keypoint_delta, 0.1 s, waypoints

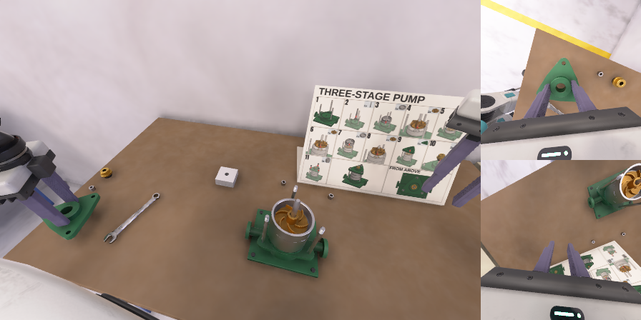R 372 276 216, 0 100 0, -70 0 72, 34. L -430 409 262, 0 100 0, -27 0 96, 53. Base. Head 21 43. Camera 480, 0 68 74, 100 0 0

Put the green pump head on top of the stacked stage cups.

R502500498499500502499500502 L500497499501499491496500511 B500500500 E499500
